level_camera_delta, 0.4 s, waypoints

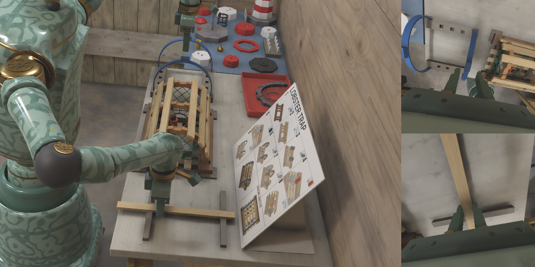R -20 935 893, 0 100 0, -3 0 -100, 21. L 20 740 1483, 0 100 0, -3 0 -100, 36. Base. Camera 956, 6 60 80, 100 -9 0

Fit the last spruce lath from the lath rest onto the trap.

R501352500500500500479 L500500500
